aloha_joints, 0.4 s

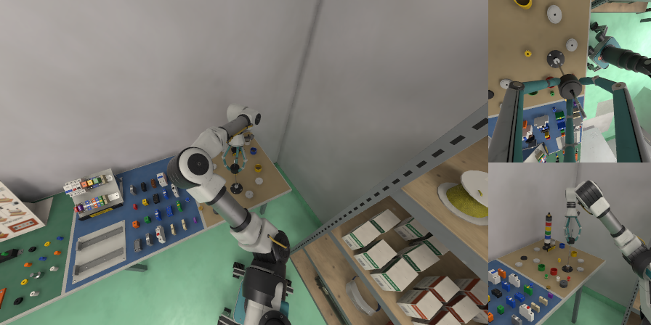R joints 143 6 88 106 41 94 -24, 314 -546 237, -2 32 -95, -12 94 33, 45, tips 0 -28 199, 25 15 199, -26 15 199. Torso joints 234. Base. Head -74 53. Camera 129 -80 948, 17 -58 -80, -96 -28 0
[2.495, 0.108, 1.536, 1.845, 0.715, 1.637, -0.422, 0.26, 0.000, -0.028, 0.199, 0.025, 0.015, 0.199, -0.026, 0.015, 0.199, 0.234, 0.000, 0.000, 0.000, -1.288, 0.923]

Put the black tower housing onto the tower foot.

[2.398, 0.175, 1.689, 1.972, 0.853, 1.428, -0.491, 0.17, 0.000, -0.018, 0.197, 0.012, 0.008, 0.196, -0.012, 0.007, 0.195, 0.233, 0.000, 0.000, 0.000, -1.287, 0.923]
